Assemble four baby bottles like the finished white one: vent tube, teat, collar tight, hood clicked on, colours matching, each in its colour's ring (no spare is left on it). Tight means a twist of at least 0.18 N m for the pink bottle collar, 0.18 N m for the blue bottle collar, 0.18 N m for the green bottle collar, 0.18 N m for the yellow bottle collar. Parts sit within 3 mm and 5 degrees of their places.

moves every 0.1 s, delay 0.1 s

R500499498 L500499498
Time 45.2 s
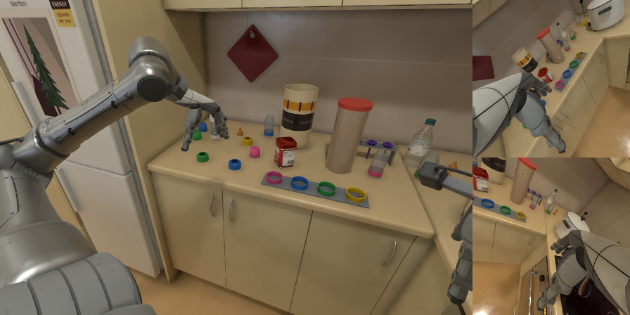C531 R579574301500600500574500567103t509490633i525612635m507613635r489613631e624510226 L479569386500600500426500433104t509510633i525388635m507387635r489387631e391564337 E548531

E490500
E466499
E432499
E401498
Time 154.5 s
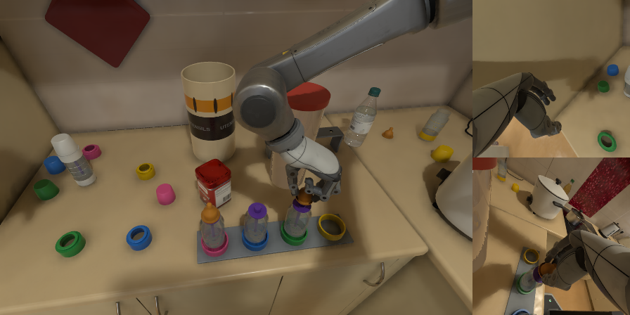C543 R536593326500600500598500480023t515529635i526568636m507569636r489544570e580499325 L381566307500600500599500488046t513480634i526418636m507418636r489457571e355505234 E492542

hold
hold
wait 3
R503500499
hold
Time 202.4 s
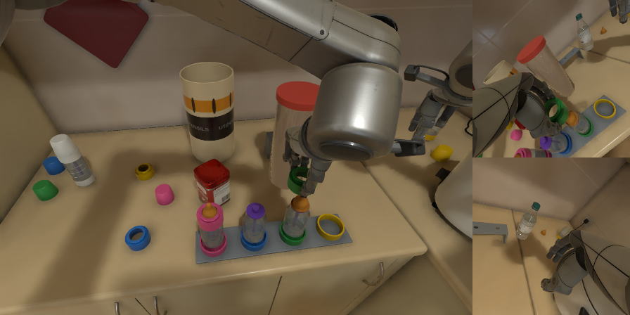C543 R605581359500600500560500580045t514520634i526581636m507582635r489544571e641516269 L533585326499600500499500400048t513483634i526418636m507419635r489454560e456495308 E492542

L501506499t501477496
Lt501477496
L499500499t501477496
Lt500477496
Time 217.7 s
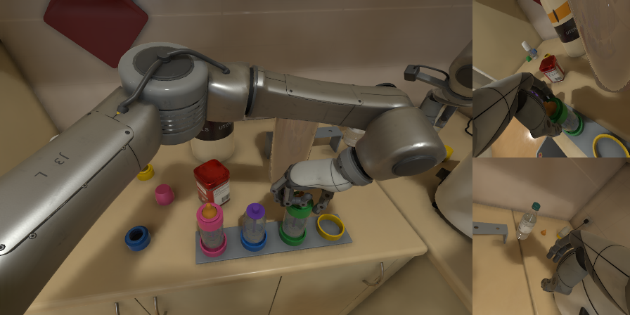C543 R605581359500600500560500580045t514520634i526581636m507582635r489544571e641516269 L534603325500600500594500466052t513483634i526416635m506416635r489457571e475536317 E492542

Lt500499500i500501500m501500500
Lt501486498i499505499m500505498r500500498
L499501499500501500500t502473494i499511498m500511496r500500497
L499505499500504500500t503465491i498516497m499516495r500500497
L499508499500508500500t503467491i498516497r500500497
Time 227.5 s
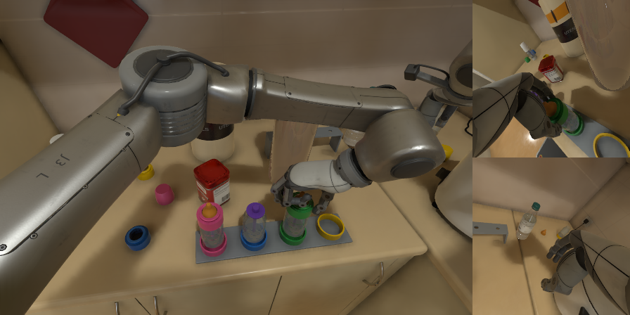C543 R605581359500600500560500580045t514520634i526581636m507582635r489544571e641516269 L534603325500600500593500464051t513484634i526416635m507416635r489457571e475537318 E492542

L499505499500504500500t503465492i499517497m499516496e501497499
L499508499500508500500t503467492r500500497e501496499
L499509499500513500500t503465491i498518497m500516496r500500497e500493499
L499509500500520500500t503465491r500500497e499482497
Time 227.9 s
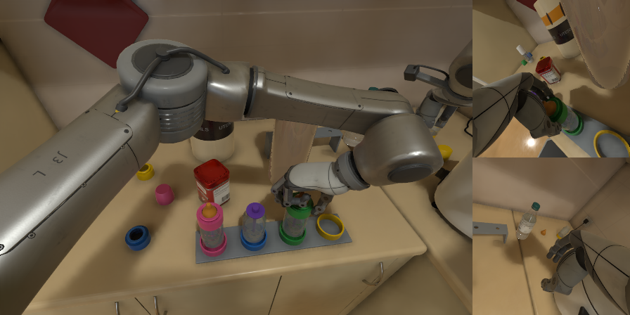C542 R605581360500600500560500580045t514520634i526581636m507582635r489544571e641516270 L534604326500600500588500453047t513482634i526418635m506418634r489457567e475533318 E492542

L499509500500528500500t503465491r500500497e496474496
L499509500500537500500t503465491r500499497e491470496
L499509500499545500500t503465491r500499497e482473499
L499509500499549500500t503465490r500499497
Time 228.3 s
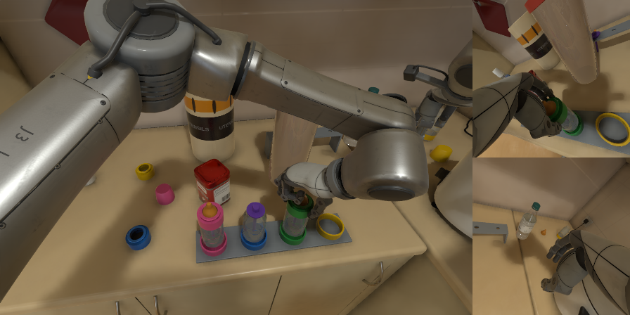C542 R605581360500600500560500580045t514520634i526581636m507582635r489544571e641516271 L534604327500600501552501415047t513482634i526418635m506418634r489456563e470519317 E492542

L499509500499550500500t503465490
L499508499499550500500t503465491r500499498
L499508499500550500500t503465491
L499509498500550500500t503465491r500498499
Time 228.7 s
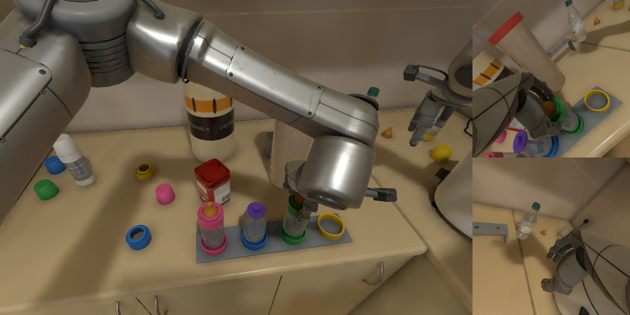C542 R605581360500600500560500580045t514520634i526581636m507582635r489544571e642516270 L535604327499600501479501402047t513482634i526418635m506419634r489455561e454515319 E492542

L499509498499550500500t503465491
L499508498499546499500t503465491
L498509498499541499500t503465491
L498509498499533500500t503465491
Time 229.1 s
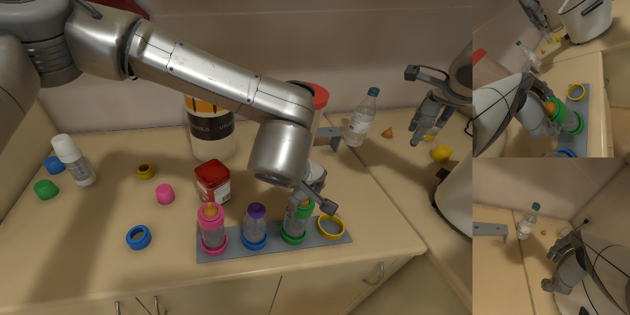C543 R606581360500600500560500580045t514520634i526581636m507582635r489544571e642516270 L535605326499600501422500438047t513482634i526418635m506419634r489453560e437517320 E492542

L499508499499524500500t503465491
L499508499499514499500t503465491
L498508499499506499500t503465491
L498508498499502500500t503465491
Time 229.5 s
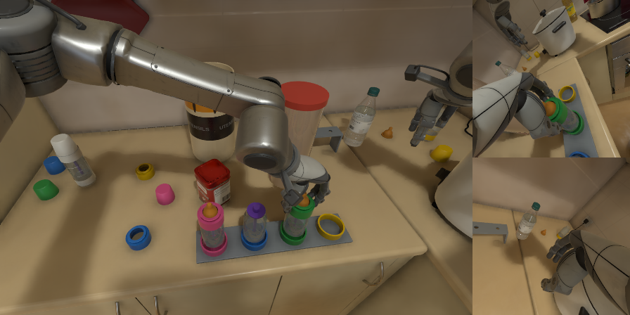C543 R606581360500600500560500580045t514520634i526581636m507582635r489544571e642516270 L535605326500600501409501458047t513482634i526418635m506419634r489453560e432520321 E492542

Lt503465491
Lt503465491
Lt503470493i498515497m500513497
L499505499t501487498i499506499m500506499
L499500499t500501500i500499500m500500501
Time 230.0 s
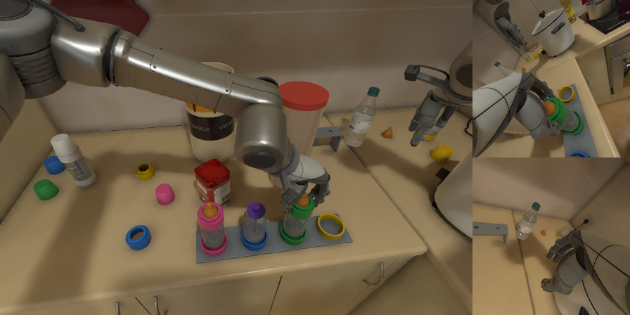C543 R605581360500600500560500580045t514520634i526581636m507582635r489544571e642516270 L535604326500600501409500458048t513483634i526418635m506418634r489453560e432520321 E492542

L499499498m500499500
L499499498500499500500i500499500
L498499498500491500500t500499500i500499500m500499499
L498499498500481500500t500501500i500498500m500498500e516484496
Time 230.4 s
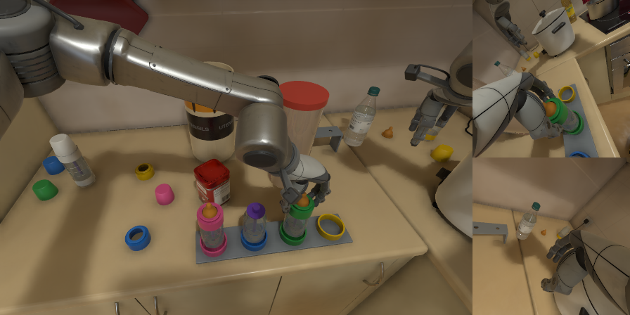C543 R605581359500600500560500580045t514520634i526581636m507582635r489544571e642516269 L534604326500600500412500453052t513485634i526416635m506417634r489453560e433519320 E492542

L499498498500470500500t499505500i500494500m500494500r500501502
L500498498500462500500t499507500i499491500m500491501r500501505
L500498499501457501500t499504500i499494500m500494501r500501506
L499499499501456501500i499498500r500501506
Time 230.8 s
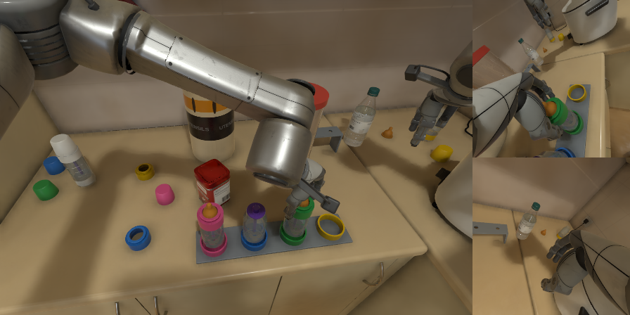C543 R605581359500600500560500580045t514520634i526581636m507582635r489544571e642516269 L534604326500600499448499414066t512490634i526408635m506408635r489454565e445512318 E492542

L499499499501456501500t500499500r500501505
L499499498501457501500i500501500r500502504
L499500498501457501500r500501503
L499500498500456501500
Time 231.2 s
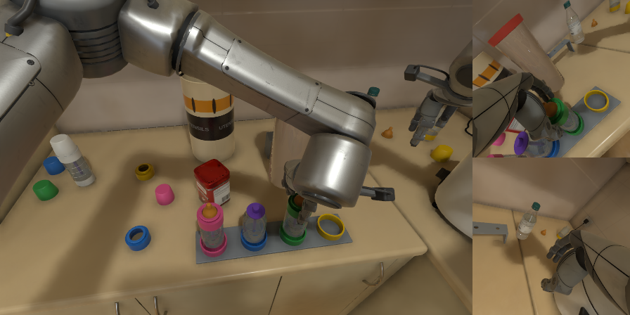C543 R605581359500600500560500580045t514520634i526581636m507582635r489544571e641516269 L534604326501600500512500401065t512490634i525409635m506408635r489456570e462512316 E492542

L499500498500456501500r500500501
L499500498500457501500e528526500
L499499498500457501500e519544507
L499500498500457500500t500498500i500501500m500501500e514555509
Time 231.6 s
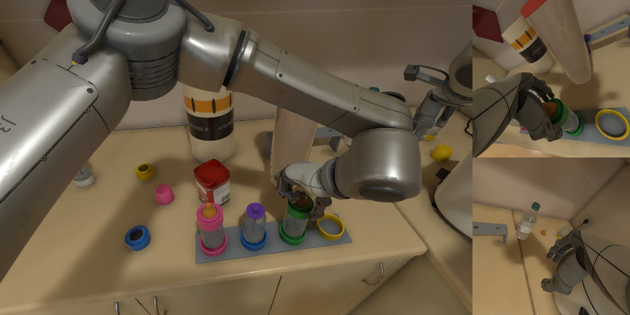C543 R605581359500600500560500580045t514520634i526581636m507582635r489544571e641516270 L534603326500600500571500429065t512490634i525409635m506408635r489456571e472523316 E492542

L499501497500462500500t501495500i500505500m500504500e512546505
L499501497500474501500t501495500i500505500m500505500
L499500497500488501500t501495500i500505500m500505500
Lt501496500i500505500m500505500
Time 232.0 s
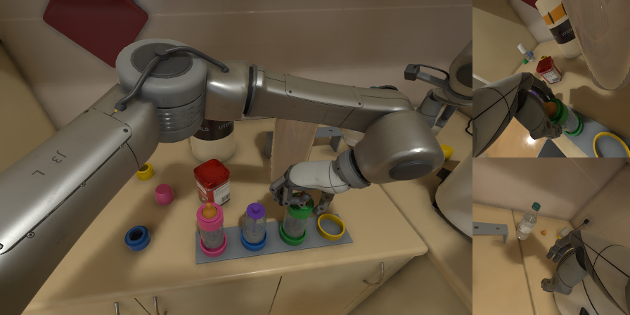C543 R605581359500600500560500580045t514520634i526581636m507582635r489544571e641516269 L534604325500600500593500463055t513485634i525414635m506413635r489456571e476535317 E492542

Lt501496500i500505500m500505500
Lt500501500i500501500m500505500
Li500499500m500505500
Lt501490499i500504500m500504499r500500499
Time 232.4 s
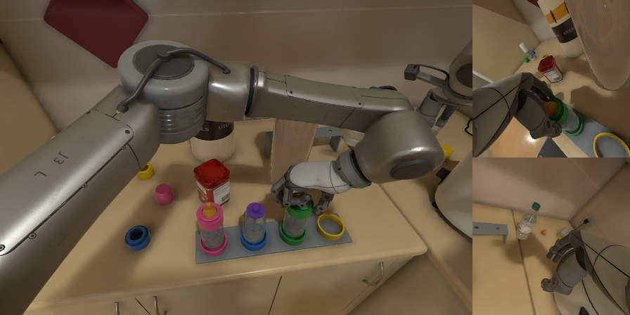C543 R605581359500600500560500580045t514520634i526581636m507582635r489544571e641516269 L534604325500600500593500463052t513485634i526416635m506418636r489456571e476535317 E492542

L499502499500502500500t502475496i499511498m500508497r500500497
L499506499500505500500t503464491i499517497m500514495
L499508499500510500500t503465491m500515495r500500497e499498500
L499509500500515500500t503465491i498517497m500516496r500500497e500493499
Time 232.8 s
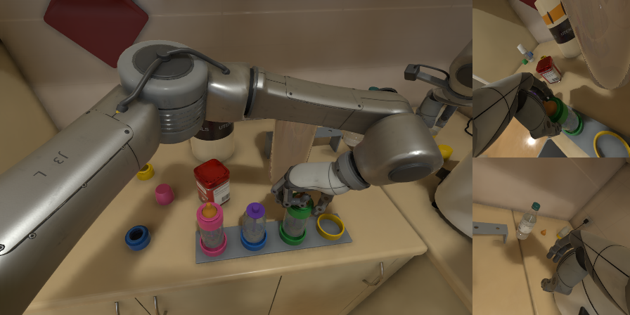C543 R605581359500600500560500580045t514520634i526581636m507582635r489544571e641516270 L534605326500600500589500455047t513482634i526418635m507419634r489456568e475534318 E492542

L499509500500523500500t503465491r500500497e499481497
L499509500500531500500t503465491r500500497e494472496
L499508501499540500500t503465491r500499497e487476499
L499508500499546500500t503465491r500499497e476485504
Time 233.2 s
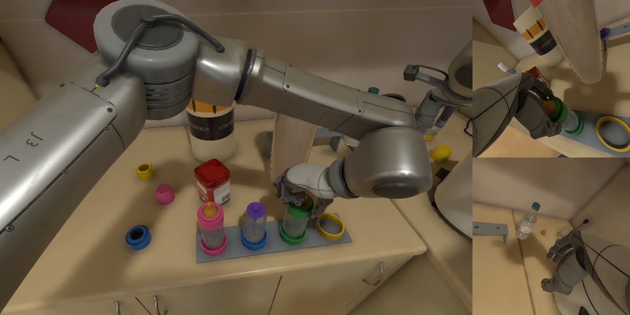C542 R605581360500600500560500580045t514520634i526581636m507582635r489544571e641516271 L534605326500600500561501421047t513482634i525418635m506419634r489456564e471522317 E492542

L499508500499550500500t503465491r500499497
L500508500500551500500t503465491
L500508499500551500500t503465491r500499498
L500508498499551500500t503465491
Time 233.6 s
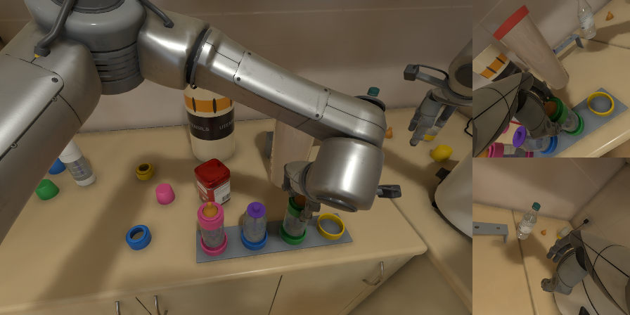C542 R605581360500600500560500580045t514520634i526581636m507582635r489544571e642516270 L534605327499600501490501401047t513482634i525418635m506419634r489455561e456517319 E492542

L500508498499551499500t503465491r499498499
L499508498499550499500t503465491
L498508497499546500500t503465491
L498508497499540500500t503465491
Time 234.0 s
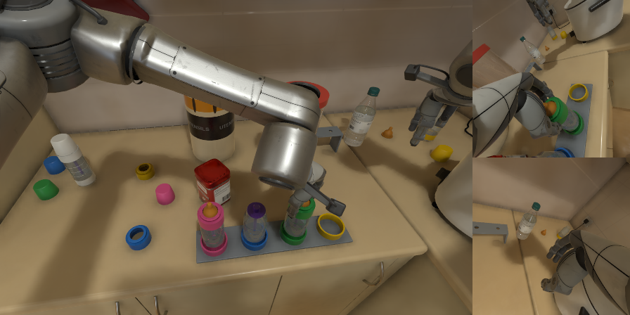C543 R606581360500600500560500580045t514520634i526581636m507582635r489544571e642516270 L535605326499600501426500433047t513482634i525418635m506419634r488453560e438519321 E492542

L498508499499530499500t503465491
L498508499499522499500t503465491
L498508499499513500500t503465491
Lt503465491
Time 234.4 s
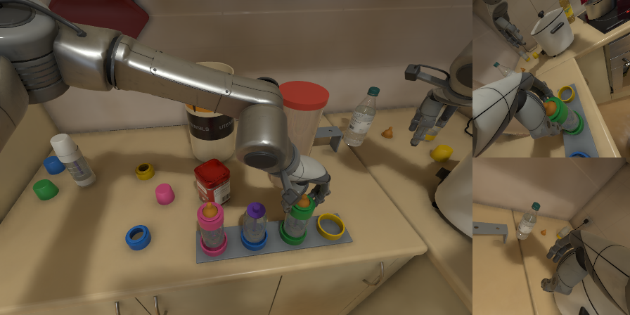C543 R605581360500600500560500580045t514520634i526581636m507582635r489544571e642516270 L535605326500600501408500462047t513482634i525418635m506419634r488453560e431523322 E492542

Lt503465491
Lt503465491
Lt503470493i499515498m500513497
L498504499t501487498i500506499m500506499
L498500498t500501500i499500500m500500501
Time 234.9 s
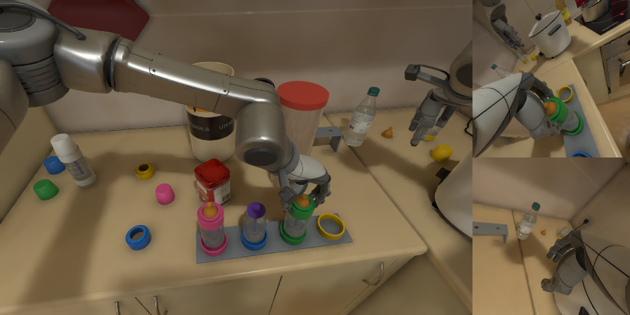C543 R605581360500600500560500580045t514520634i526581636m507582635r489544571e642516270 L535604326500600500407500462048t513482634i526418635m506419635r488453560e430524322 E492542

L498499498i499500500m500499500
L498499498500499500500i500499500
L498498498500489500500t500499500i500499500m500499499
L498498498500477500500t500496500i500501500m500501500r501503508
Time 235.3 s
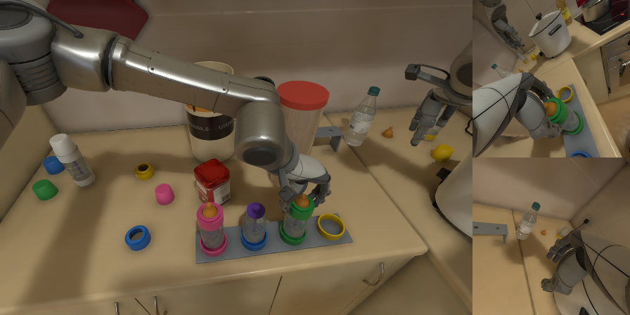C543 R605581359500600500560500580045t514520634i526581636m507582635r489544571e642516269 L534604325500600500410500456052t513485634i525416635m506417635r488453560e431521321 E492542

L500498498500471500500t501483498i499508499m500507499r501503509
L500498499500470500500t502470494i499515498m500514497r501502505
L500497499501480500500t503465491i499518497m500517496r500499498
L499498499501492500500t503466491m500516495r500500497
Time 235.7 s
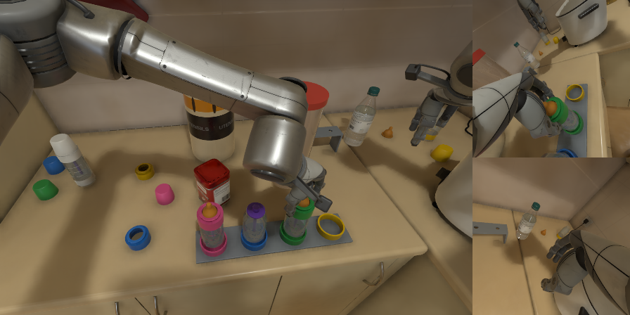C543 R605581359500600500560500580045t514520634i526581636m507582635r489544571e641516269 L534604326500600500433500425047t513482634i526417635m507418635r489456567e438516320 E492542

Lt503465490i498519496m500517495r500500497
Lt503465491r500499497
L500499498t503465491r500499497
Lt503465490r500499497
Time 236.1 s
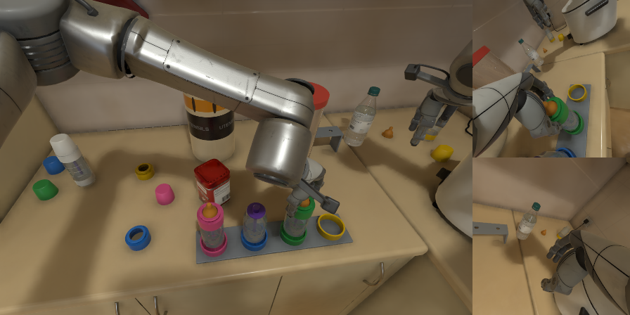C543 R605581359500600500560500580045t514520634i526581636m507582635r489544571e642516269 L534604326500600500435500424047t513481634i526418635m507419635r489455563e440515319 E492542

L500502498500501500500t503465490r500499498
L499506499500503500500t503465490
L498507499500506500500t503465490
L498508498500508500500t503465490
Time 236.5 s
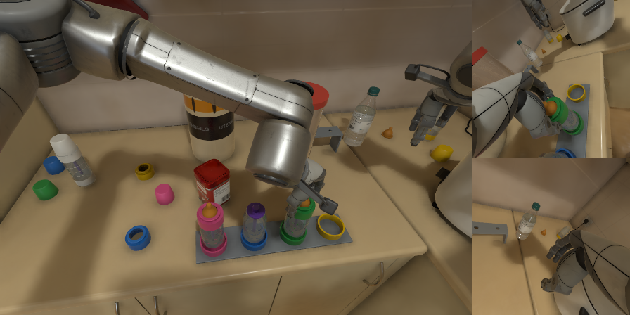C543 R605581359500600500560500580045t514520634i526581636m507582635r489544571e642516269 L535604326500600500431500428047t513481634i526418635m507419635r489454561e439516320 E492542

L499509498500513500500t503465490
L499508498500518500500t503466490e492507502
L499508499500520500500t503465490i498518496e491508502
L499508499499520500500t503465491e490514504
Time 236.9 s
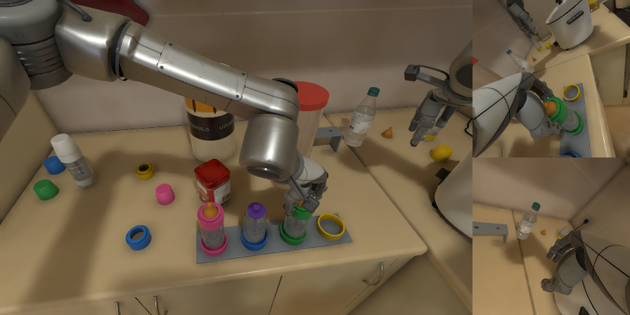C543 R605581360500600500560500580045t514520634i526581636m507582635r489544571e642516270 L535605326500600501416501445047t513482634i525418635m507419634r489454561e435517320 E492542

L498508498499517500500t503464491
L498508498500512500500t503464491i499517497
L498508498500507500500t503464491
Lt503465491
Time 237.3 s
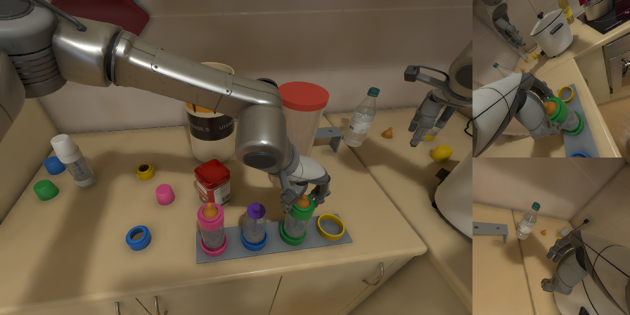C543 R605581360500600500560500580045t514520634i526581636m507582635r489544571e642516270 L535605326500600501408501461047t513482634i526418635m507419634r489454561e432521321 E492542

Lt503465491
L498508498499501500500t503465491
Lt503465491
Lt503465491
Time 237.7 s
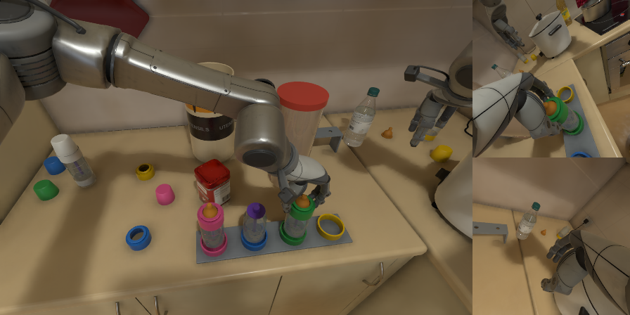C543 R605581360500600500560500580045t514520634i526581636m507582635r489544571e642516270 L535605326501600500407501462047t513482634i526418635m507419634r489454561e431521321 E492542

Lt503469493i498515498m500514497
L498504498t501487498i499506499m500506499
L498500498t500501500i501500500m500501500
L499499498i500499500m500500499
L499499498500499500500m500499500
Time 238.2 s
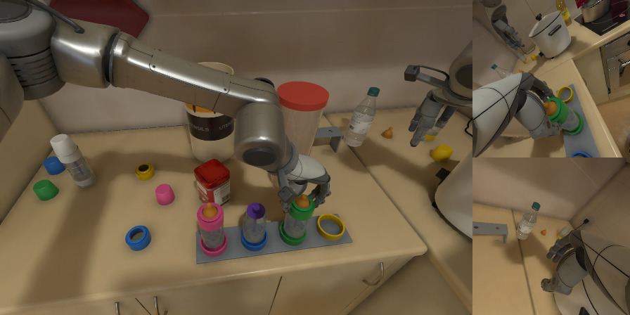C543 R605581359500600500560500580045t514520634i526581636m507582635r489544571e642516269 L535605326500600500407500463051t513484634i527417635m507418635r489454561e431521321 E492542

L498494498500490500500t500499500i500499500m500499500
L498487498500478500500t500501500i500498500m500498500
L499486498500465501500t499505500i500494500m500494500r500501502
L500488498500455501500t499507500i499493500m500493500r500501505
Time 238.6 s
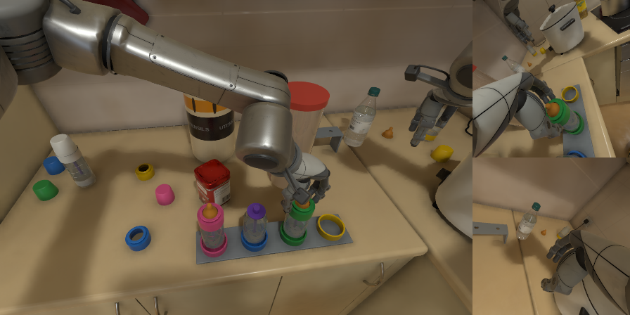C543 R605581359500600500560500580045t514520634i526581636m507582635r489544571e642516269 L534601325500600499424499435055t513485634i526414635m507415635r489454561e437512318 E492542

L500493499501450500500t499504500i500496500r500503507
L500497499501450501500t500501500i500499500m500498500r500502507
L499499499501457501500t500499500r500501505
L499499498501466501500t500497500i500501500r500500504
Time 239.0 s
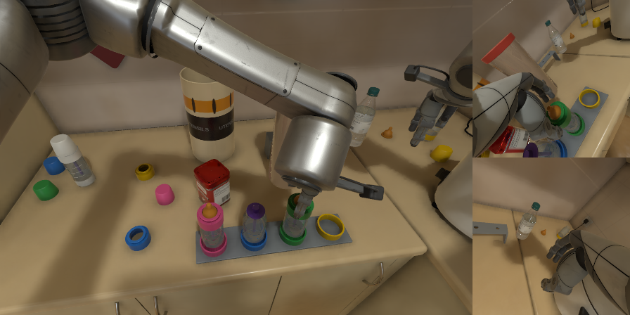C543 R605581359500600500560500580045t514520634i526581636m507582635r489544571e641516269 L534599326501600499485499401064t512489634i526410635m507410635r489457569e454506314 E492542

L498500498501479501500t501494500i500505500m500504500
hold
Lt501495500i500505500m500505500
Lt501496500i500505500m500504500
